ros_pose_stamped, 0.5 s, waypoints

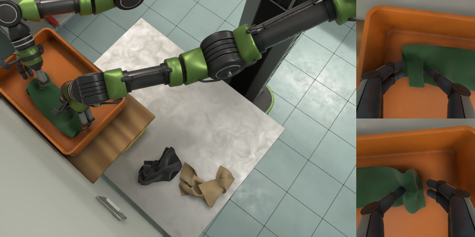R 731 -424 1191, 38 0 -93, 0 -100 0, 44, tips 0 -31 145, 12 30 146, -12 30 146. L 731 -224 1191, 38 0 -93, 0 -100 0, 45, tips 0 31 145, 12 -30 146, -12 -30 147. Base. Camera 729 210 2141, -21 -19 -96, -66 75 0
right_pose: {position: {x: 0.7308, y: -0.4240, z: 1.1912}, orientation: {x: -0.981, y: -0.001, z: -0.192, w: 0.000}}
right_gripper: {position: 0.0442}
right_thumb: {thumb_x: 0.0000, thumb_y: -0.0312, thumb_z: 0.1454}
right_index: {index_x: 0.0115, index_y: 0.0301, index_z: 0.1461}
right_middle: {middle_x: -0.0115, middle_y: 0.0300, middle_z: 0.1464}
left_pose: {position: {x: 0.7305, y: -0.2238, z: 1.1909}, orientation: {x: 0.981, y: 0.001, z: 0.192, w: 0.000}}
left_gripper: {position: 0.0446}
left_thumb: {thumb_x: 0.0000, thumb_y: 0.0314, thumb_z: 0.1454}
left_index: {index_x: 0.0115, index_y: -0.0303, index_z: 0.1465}
left_middle: {middle_x: -0.0115, middle_y: -0.0303, middle_z: 0.1466}
base: {forward: 0.0000, left: 0.0000, turn_left: 0.000}

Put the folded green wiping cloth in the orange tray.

right_pose: {position: {x: 0.7282, y: -0.4270, z: 1.2135}, orientation: {x: -0.981, y: -0.001, z: -0.192, w: 0.000}}
right_gripper: {position: 0.0449}
right_thumb: {thumb_x: 0.0000, thumb_y: -0.0313, thumb_z: 0.1456}
right_index: {index_x: 0.0115, index_y: 0.0303, index_z: 0.1461}
right_middle: {middle_x: -0.0115, middle_y: 0.0307, middle_z: 0.1466}
left_pose: {position: {x: 0.7271, y: -0.2208, z: 1.2135}, orientation: {x: 0.981, y: 0.001, z: 0.192, w: 0.000}}
left_thumb: {thumb_x: 0.0000, thumb_y: 0.0319, thumb_z: 0.1453}
left_index: {index_x: 0.0115, index_y: -0.0305, index_z: 0.1464}
left_middle: {middle_x: -0.0115, middle_y: -0.0312, middle_z: 0.1468}
base: {forward: 0.0001, left: 0.0000, turn_left: 0.000}
